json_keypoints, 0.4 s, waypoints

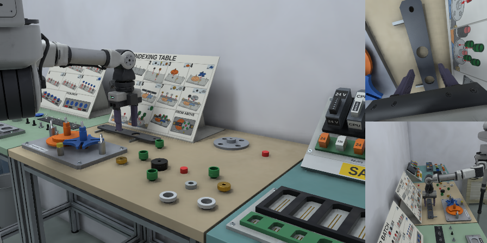R 775 311 39, 0 0 -100, 100 0 0, 60. Base. Camera -25 -594 368, 75 61 -26, 63 -78 -2
{"arm": {"points": [775.1, 310.9, 158.7, 734.8, 311.0, 38.7, 815.0, 311.1, 38.6]}, "base": [0.0, 0.0, 0.000]}

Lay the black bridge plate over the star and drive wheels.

{"arm": {"points": [775.5, 310.2, 152.6, 735.1, 310.7, 32.7, 815.3, 310.7, 32.5]}, "base": [-0.1, 0.0, 0.000]}
